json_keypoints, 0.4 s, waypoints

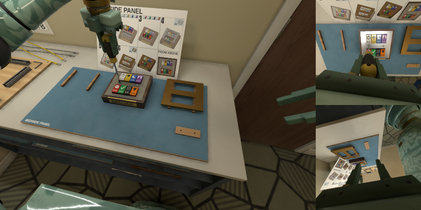R 398 -236 220, 0 71 -71, -100 -1 -1, 44. L 563 272 212, -1 2 -100, -23 -97 -1, 33. Base. Head 12 52. Camera 158 16 473, 60 13 -79, 21 -98 0
{"right": {"points": [397.9, -320.6, 305.3, 430.2, -235.6, 220.7, 366.6, -236.0, 220.0]}, "left": {"points": [564.1, 269.9, 332.2, 557.1, 246.3, 211.8, 569.2, 297.7, 212.6]}, "base": [0.0, 0.0, 0.000], "head": [0.208, 0.908]}

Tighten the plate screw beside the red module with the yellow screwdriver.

{"right": {"points": [397.2, -321.2, 305.5, 429.5, -236.2, 221.0, 366.0, -236.5, 220.2]}, "left": {"points": [563.5, 271.9, 335.9, 573.0, 255.4, 215.8, 550.9, 288.8, 216.1]}, "base": [0.0, -0.1, 0.000]}
